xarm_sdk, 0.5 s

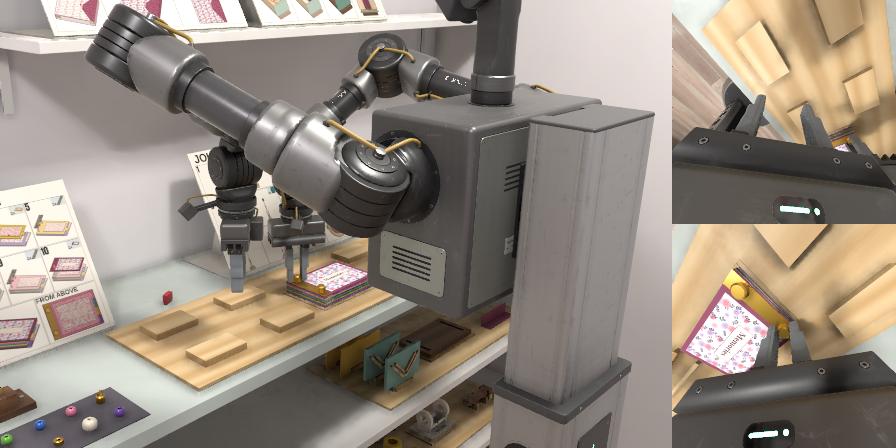R 494 -12 875, -1 0 -100, 48 88 0, 17. L 415 199 951, 0 0 -100, 73 -68 0, 50. Base. Camera -556 945 1466, 66 -68 -32, -71 -70 1
right.set_servo_cartesian([494.5, -12.3, 875.1, -179.8, -0.2, 151.4])
right.set_gripper_position(130)
left.set_servo_cartesian([415.4, 199.5, 951.2, -179.9, 0.0, 47.0])
left.set_gripper_position(385)
base.move(0.0, 0.0, 0.0)

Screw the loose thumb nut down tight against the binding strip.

right.set_servo_cartesian([494.2, -12.4, 874.9, -179.8, -0.2, 116.2])
right.set_gripper_position(99)
